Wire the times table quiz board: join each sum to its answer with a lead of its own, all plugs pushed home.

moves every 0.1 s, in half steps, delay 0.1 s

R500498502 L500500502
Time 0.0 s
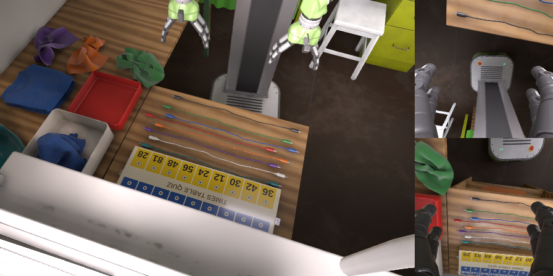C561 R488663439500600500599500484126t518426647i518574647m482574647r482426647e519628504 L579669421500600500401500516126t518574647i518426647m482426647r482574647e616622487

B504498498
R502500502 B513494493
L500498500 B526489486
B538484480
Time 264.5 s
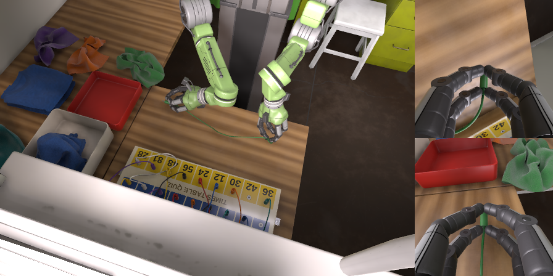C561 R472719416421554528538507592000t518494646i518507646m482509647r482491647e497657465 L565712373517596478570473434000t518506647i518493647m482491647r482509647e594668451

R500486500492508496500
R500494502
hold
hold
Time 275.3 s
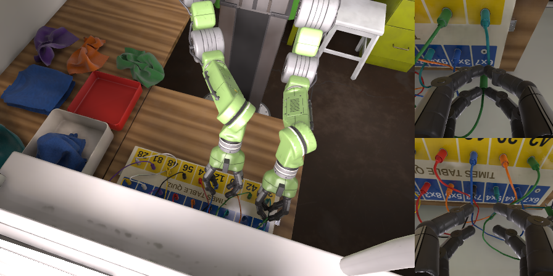C561 R517692316490588454598500479026t518479646i518521647m482521646r482479646e506651419 L551701301484586451595499469000t518506647i518493647m482491647r482509647e579663406

hold
hold
L500498502
hold
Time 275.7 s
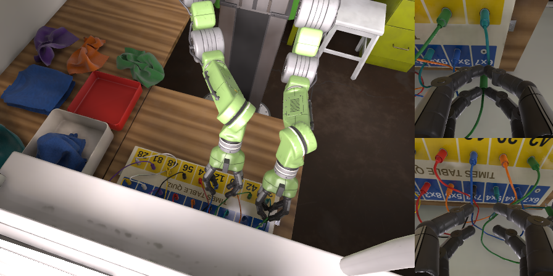C561 R517692316490588454598500479026t518479646i518521647m482521646r482479646e506651419 L551701301484586451595499469000t518506647i518493647m482491647r482509647e579663406

hold
hold
hold
hold
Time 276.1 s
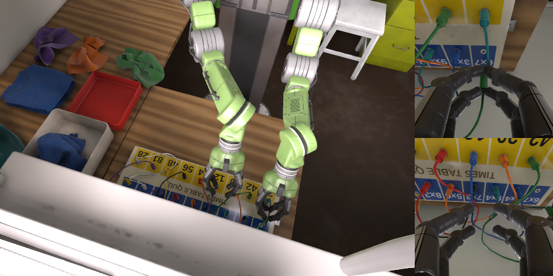C561 R517692316490588454598500479026t518479646i518521647m482521646r482479646e506651419 L552701301484586451595499469000t518506647i518493647m482491647r482509647e579663406

hold
L492490506498500502500
L483486509494498502500
L471490512
L465504514
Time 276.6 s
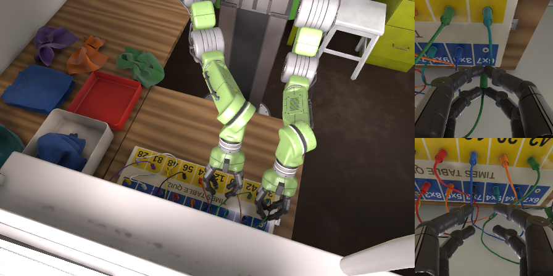C561 R517692316490588454598500479026t518479646i518521647m482521646r482479646e506651419 L550699302484585450595500469000t518506647i518493647m482491647r482509647e579663407

L471524512
L484542507
L496550502498500502500
L506544500
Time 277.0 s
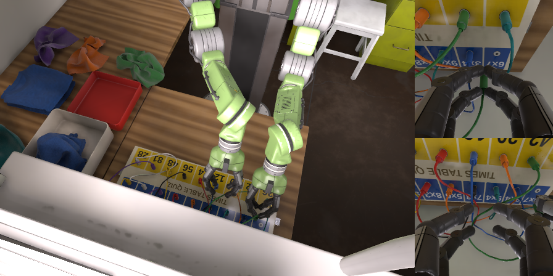C561 R517692317490588454598500479026t518479646i518521647m482521646r482479646e506651419 L545704304484585449595500470000t518506647i518493647m482491647r482509647e578664408

L518530499
L526512494
L528498494
L524490495
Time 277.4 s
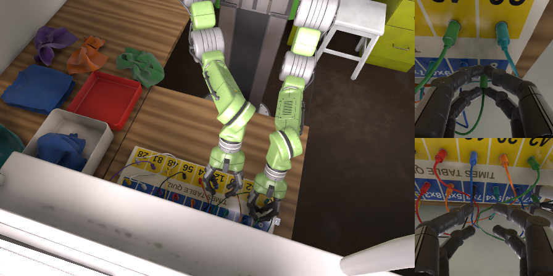C561 R517692316490588454598500479026t518479646i518521647m482521646r482479646e506651419 L547711303483584448595500470000t518506647i518493647m482491647r482509647e579665409

L516484497
L508484500
L502488500
hold
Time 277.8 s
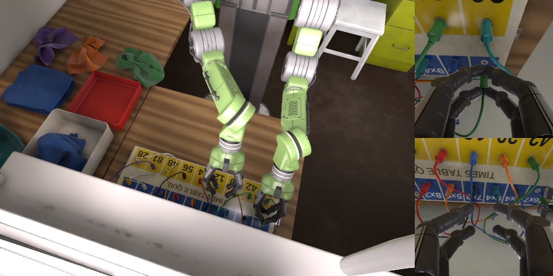C561 R517692316490588454598500479026t518479646i518521647m482521646r482479646e506651419 L551709301483584448595500470000t518506647i518493647m482491647r482509647e580665409

hold
hold
hold
hold
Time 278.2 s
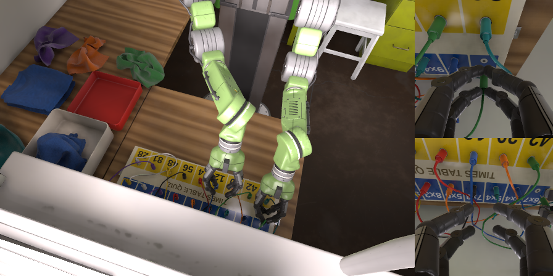C561 R517692316490588454598500479026t518479646i518521647m482521646r482479646e506651419 L551708301483584448595500470000t518506647i518493647m482491647r482509647e580665408

hold
hold
hold
L500504504502502500500
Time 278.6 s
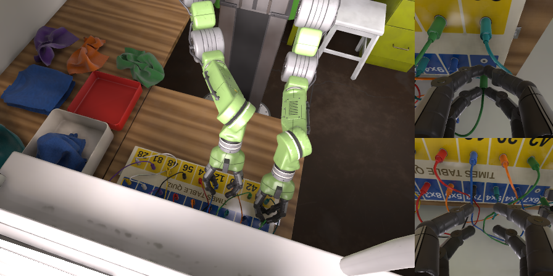C561 R517692316490588454598500479026t518479646i518521647m482521646r482479646e506651419 L551708301483584448595500470000t518506647i518493647m482491647r482509647e580665408

L500510504504502498500
L498518504
L498520504
L498518504
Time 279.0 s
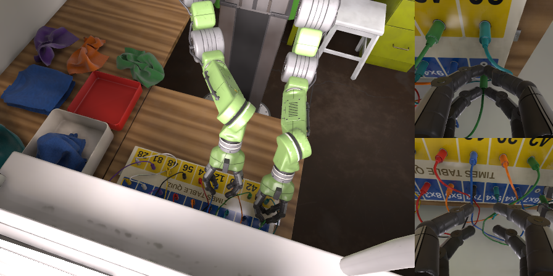C561 R517692316490588454598500479026t518479646i518521647m482521646r482479646e506651419 L551711301484585450595500469000t518506647i518493647m482491647r482509647e580665408

L500512502
hold
hold
hold
